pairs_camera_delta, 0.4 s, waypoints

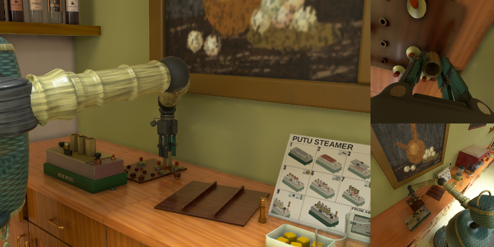R -79 129 1818, -1 98 18, 68 -13 73, 36. Base. Camera 536, 1 -98 -19

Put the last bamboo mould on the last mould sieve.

position x=-36 y=-47 z=-15 rotation rx=-0.2 ry=+0.0 rz=+0.3 grip=-5 | base forward=+0 left=+0 turn_left=+0.0
